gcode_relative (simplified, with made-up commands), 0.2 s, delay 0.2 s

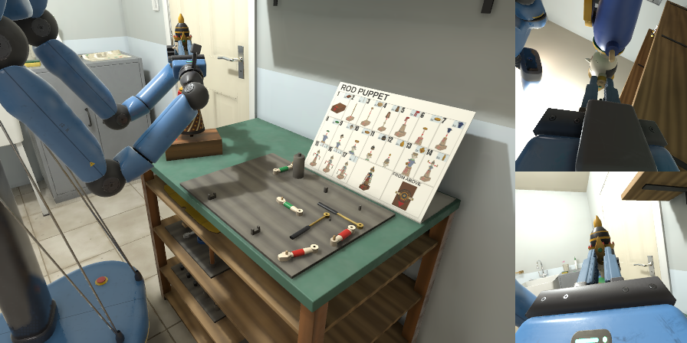R 491 104 376, 6 88 48, 100 -7 0, 16. L 497 201 374, -6 -88 48, 100 -6 0, 16. Base. Camera 312 -1044 520, 31 84 -45, 94 -34 0

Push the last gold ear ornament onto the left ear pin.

T1 G91 G1 X0.1 Y-2.1 Z0.0 A0.0 B0.0 C0.0 S0.0
T2 G91 G1 X0.7 Y2.0 Z0.0 A0.0 B0.0 C0.0 S0.0
